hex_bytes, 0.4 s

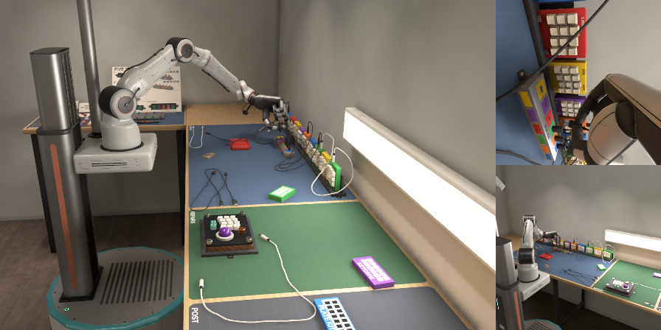R 160 565 2014, 26 60 -76, 97 -14 22, 0, tips 24 52 156, 27 75 156, 10 64 89, -14 61 79, -31 59 72. Base. Camera 659, 0 35 94, 100 -1 0

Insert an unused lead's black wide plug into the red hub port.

8C984D90D85B6207D2FFF800800800800800800800800800800800800800800800800800800
